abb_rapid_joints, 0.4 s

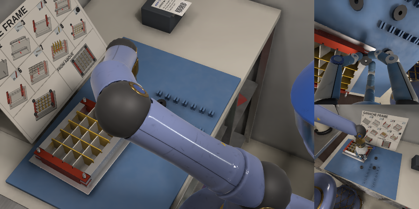R joints -27 49 -64 110 53 58 126, 470 -149 871, 0 -1 -100, -99 14 0, 21, tips 0 -19 145, 16 2 144, -4 19 143. Torso joints 504. Base. Camera 6 505 1912, 31 -55 -78, -88 -48 -2
MoveAbsJ [-27.4,48.6,-64.5,109.9,52.6,57.6,126.3], vmax, fine, tool0;
g_MoveTo 20.7;
Set_thumb [0.0,-19.4,145.0];
Set_index [16.3,2.4,144.1];
Set_middle [-3.8,18.7,142.8];
Set_torso [503.6];
Set_base [0.0,0.0,0.0];

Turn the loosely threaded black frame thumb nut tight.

MoveAbsJ [-26.6,47.1,-62.6,109.3,50.4,57.3,118.8], vmax, fine, tool0;
g_MoveTo 25.4;
Set_thumb [0.0,-21.9,145.4];
Set_index [19.0,4.4,144.5];
Set_middle [-7.2,19.8,143.1];
